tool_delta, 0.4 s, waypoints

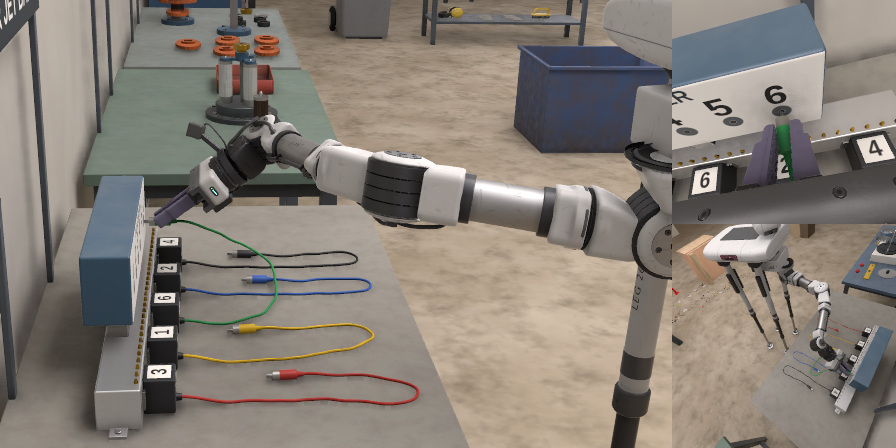R -271 619 1645, -80 60 -9, -12 0 99, 14. Base. Camera 760, 1 35 94, 100 -3 0

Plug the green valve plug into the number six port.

R510500514500502500486 B500500500
